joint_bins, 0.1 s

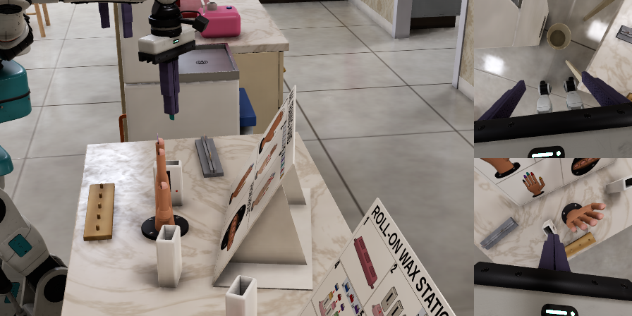R joints 29 126 -38 97 -59 83 57, 267 -593 249, 1 0 -100, -95 -31 -1, 0. L joints 116 10 -94 81 115 -94 72, 441 -4 276, 0 0 -100, 0 -100 0, 128. Torso joints 347. Base. Camera -471 -1866 802, 53 74 -42, 81 -59 -1

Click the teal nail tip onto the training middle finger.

131 135 117 122 133 127 142 1 128 128 128 128 128 128 128 255 128 128 128 128
